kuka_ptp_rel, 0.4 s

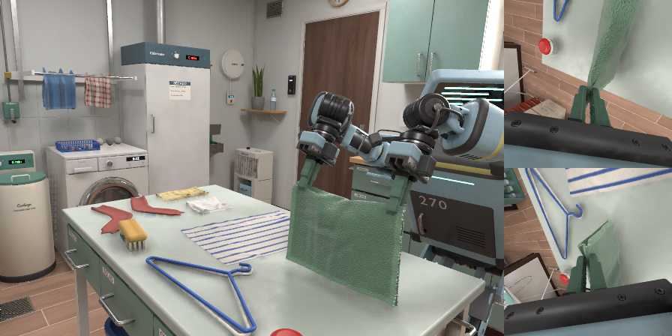R joints 146 13 -99 55 -86 81 -49, 713 -122 1086, 45 0 -90, -90 -1 -45, 8. L joints 139 12 -83 54 79 -89 -49, 713 118 1088, 45 2 -89, -89 0 -45, 8. Torso joints 338. Base. Camera 1388 460 1300, -64 -74 -20, -76 65 3

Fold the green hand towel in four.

R: PTP_REL {A1 0.49, A2 6.23, A3 -1.51, A4 15.62, A5 -4.03, A6 -3.62, A7 10.19}
R: GRIP(8.0)
L: PTP_REL {A1 -1.94, A2 6.66, A3 -0.49, A4 16.04, A5 -3.02, A6 1.54, A7 8.97}
L: GRIP(8.5)
